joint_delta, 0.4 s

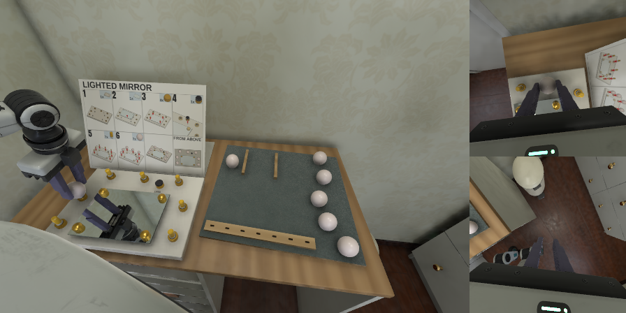R joints 76 84 -78 120 -92 89 57, 356 -384 923, 0 0 -100, -35 -94 0, 27. L joints 92 108 -101 115 72 -90 -62, 249 588 900, -9 25 -96, 94 33 -1, 44. Torso joints 372. Base. Head 26 44. Camera 144 36 1345, 65 31 -70, 44 -90 0

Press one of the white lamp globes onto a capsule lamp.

R501497500500500502503500 L477489466486486555513490 E500500
